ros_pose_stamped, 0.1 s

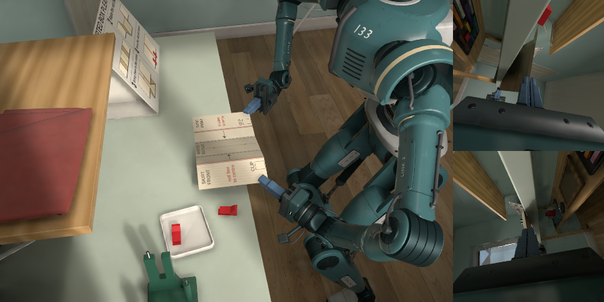R 350 -170 1, 66 75 0, -1 1 -100, 0. L 357 160 35, 66 -73 20, 0 26 96, 0. Base. Camera 505 904 869, -5 -72 -69, -99 12 -4
right_pose: {position: {x: 0.3496, y: -0.1698, z: 0.0012}, orientation: {x: -0.659, y: 0.255, z: -0.243, w: 0.665}}
right_gripper: {position: 0.0002}
left_pose: {position: {x: 0.3574, y: 0.1599, z: 0.0349}, orientation: {x: 0.567, y: 0.278, z: 0.214, w: 0.745}}
left_gripper: {position: 0.0001}
base: {forward: 0.0000, left: 0.0000, turn_left: 0.000}

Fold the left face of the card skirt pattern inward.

right_pose: {position: {x: 0.3495, y: -0.1702, z: 0.0010}, orientation: {x: -0.660, y: 0.255, z: -0.243, w: 0.664}}
right_gripper: {position: 0.0000}
left_pose: {position: {x: 0.3567, y: 0.1590, z: 0.0441}, orientation: {x: 0.618, y: 0.263, z: 0.232, w: 0.703}}
left_gripper: {position: 0.0000}
base: {forward: 0.0001, left: 0.0000, turn_left: 0.000}
